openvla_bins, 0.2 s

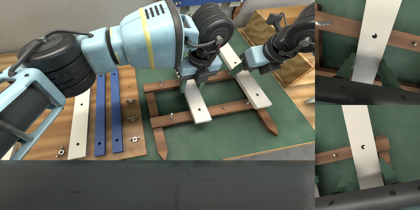R 286 -116 475, -8 16 98, 98 -19 11, 49. L 112 -59 476, 0 49 87, 98 -18 10, 49. Base. Head 0 60. Camera 1246, 0 -50 -87

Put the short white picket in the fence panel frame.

128 129 131 128 128 128 91 128 131 133 128 128 128 91 128 128 128 128 128
